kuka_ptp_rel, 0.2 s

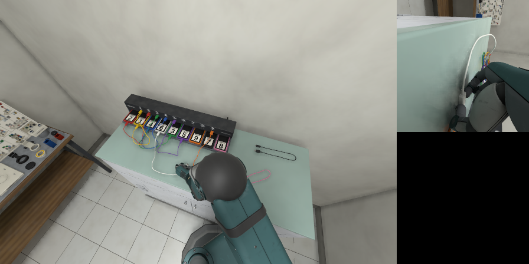R joints -90 53 122 -54 -62, 83 545 1, 53 54 -65, -71 71 1, 7, tips 17 32 105, 18 64 107, 6 45 63. Torso joints 863. Base. Head 60 55. Camera -24 235 784, 29 50 -82, 87 -50 0

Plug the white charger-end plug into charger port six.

PTP_REL {A1 -0.27, A2 -0.03, A3 0.43, A4 -0.40, A5 0.14}
GRIP(7.6)
SET_thumb({thumb_x 1.7, thumb_y 0.4, thumb_z 0.5})
